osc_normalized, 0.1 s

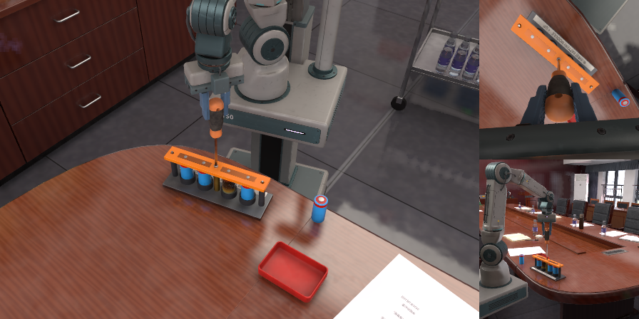R 434 7 1030, 0 -1 -100, -66 75 -1, 31. Camera 1170 320 1682, -67 -23 -71, -33 94 0

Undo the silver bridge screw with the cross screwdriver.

[-0.003, 0.002, 0.000, 0.002, 0.004, 0.355, 0.61]
